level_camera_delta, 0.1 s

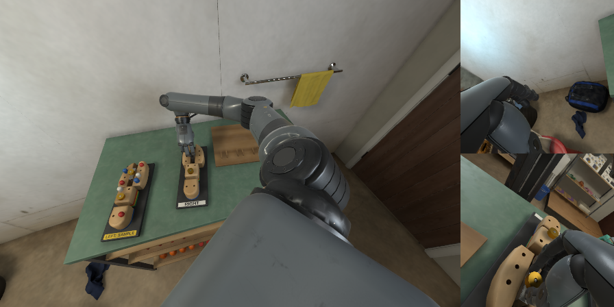R -182 553 482, 0 100 0, 10 0 -99, 17, tips 16 29 123, 25 64 125, 6 62 124, -13 40 65. L -559 273 -204, 0 100 0, 79 0 -61, 96, tips 17 13 122, 29 -106 123, 6 -107 125, -18 -107 121. Base. Head -52 50. Camera 628, 0 77 64, 100 0 0

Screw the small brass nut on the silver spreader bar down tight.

R501500500501546500485t501511497i499494498m500497498r500500497 L501500500 B500500500
